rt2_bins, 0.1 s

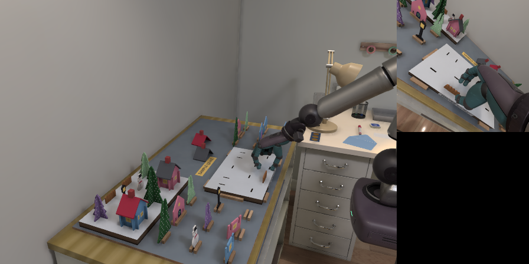R 448 42 77, 6 0 -100, 100 7 6, 31, tips 15 24 124, 24 69 125, 6 70 125, -10 41 61, -22 40 56. Base. Camera 282 1044 631, 36 -85 -39, -92 -39 0

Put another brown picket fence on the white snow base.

0 129 109 130 128 136 129 173 128 128 128 128 128 128 128 128 128 128 128 128 127 128 129 128 128 128
